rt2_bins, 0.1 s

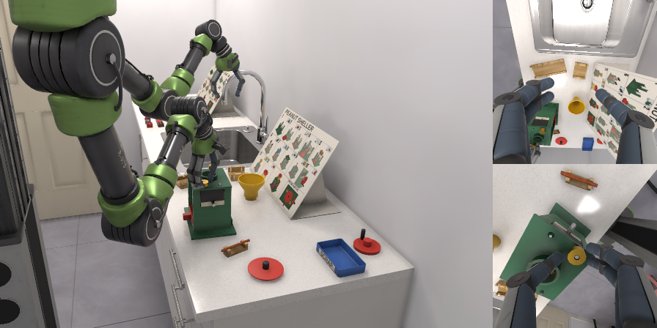R 382 173 181, -3 -2 -100, -79 -61 4, 34, tips 0 -26 146, 12 25 146, -12 25 146. L 577 589 332, 0 0 -100, 100 -6 0, 62, tips 0 40 146, 12 -39 147, -12 -39 147. Base. Camera 115 -904 709, 32 86 -39, 94 -33 3

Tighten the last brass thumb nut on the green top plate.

0 128 128 127 128 128 127 207 128 129 128 128 128 128 128 128 128 128 128 128 128 128 128 129 128 128 128 128 128 128 128 128 128 128 128 128
